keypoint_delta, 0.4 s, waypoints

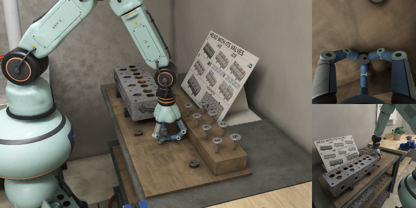R 16 666 1021, -1 100 0, 69 0 72, 25, tips 0 -21 131, 17 10 131, -17 10 131. Base. Camera 681, -2 45 89, 100 4 0

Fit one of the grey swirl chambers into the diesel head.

R496432506505500521498500481t500515490i479488482m522488482 B500500500
